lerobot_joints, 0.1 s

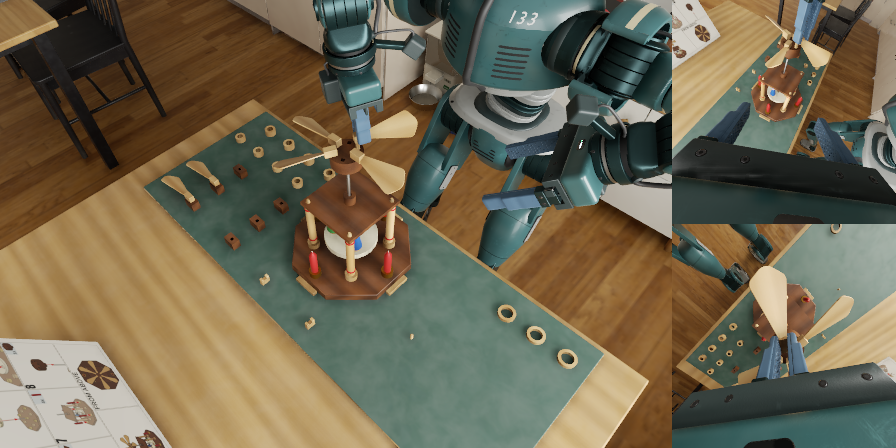R joints 132 4 -118 71 -37 85 82, 459 18 317, -7 8 -99, 48 87 4, 11. L joints 114 81 -89 113 135 -69 -37, 403 232 337, 24 -75 -62, -95 -31 1, 90. Torso joints 400. Base. Camera 864 421 833, -39 -46 -79, -72 69 -5
{"right_j1.pos": 132.4, "right_j2.pos": 4.2, "right_j3.pos": -117.8, "right_j4.pos": 70.6, "right_j5.pos": -36.8, "right_j6.pos": 85.0, "right_j7.pos": 82.4, "right_grip.pos": 10, "left_j1.pos": 114.0, "left_j2.pos": 80.6, "left_j3.pos": -89.1, "left_j4.pos": 112.8, "left_j5.pos": 134.8, "left_j6.pos": -68.8, "left_j7.pos": -36.6, "left_grip.pos": 82, "t1.pos": 399.6, "forward.pos": 0.0, "left.pos": 0.0, "turn_left.pos": 0.0}

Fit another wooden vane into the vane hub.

{"right_j1.pos": 132.3, "right_j2.pos": 4.2, "right_j3.pos": -118.0, "right_j4.pos": 71.2, "right_j5.pos": -37.1, "right_j6.pos": 84.4, "right_j7.pos": 82.7, "right_grip.pos": 0, "left_j1.pos": 114.0, "left_j2.pos": 80.6, "left_j3.pos": -89.1, "left_j4.pos": 112.8, "left_j5.pos": 134.8, "left_j6.pos": -68.8, "left_j7.pos": -36.6, "left_grip.pos": 82, "t1.pos": 399.6, "forward.pos": 0.0, "left.pos": 0.0, "turn_left.pos": 0.0}
